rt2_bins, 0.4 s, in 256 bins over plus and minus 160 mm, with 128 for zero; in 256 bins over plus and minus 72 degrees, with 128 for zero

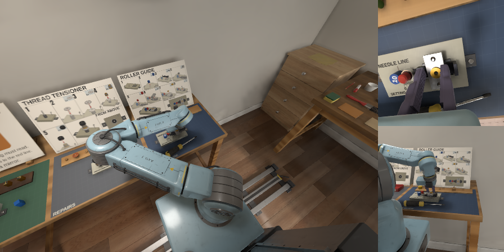R 490 -38 51, 39 -1 -92, -1 -100 1, 25. Camera 7 149 712, 55 -30 -78, -48 -88 0

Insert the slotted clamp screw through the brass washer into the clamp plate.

0 141 114 151 131 133 119 185
